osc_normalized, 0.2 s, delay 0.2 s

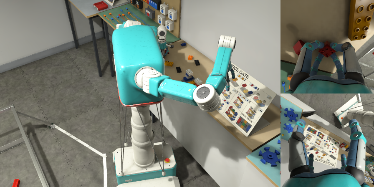R 383 -293 408, -1 0 -100, -15 99 0, 126, tips 0 -73 123, 72 0 123, 0 72 123, -72 0 123. L 251 523 21, 0 -1 -100, 6 -100 1, 25, tips 0 19 122, 19 0 122, 0 -20 122, -19 0 122. Base. Camera -129 -1376 1375, 7 74 -67, 99 -14 -5

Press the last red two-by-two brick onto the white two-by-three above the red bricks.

[0.000, 0.000, 0.000, 0.000, 0.000, 0.000, -1.00, 0.000, 0.000, 0.000, 0.000, 0.000, 0.000, 0.000, 0.000, 0.000, 0.000, 0.000, 0.000, -0.004, 0.003, 0.101, 0.000, 0.000, 0.000, 0.83, 0.000, 0.000, 0.000, 0.000, 0.000, 0.000, 0.000, 0.000, 0.000, 0.000, 0.000, 0.000, 0.000, 0.000, 0.000]
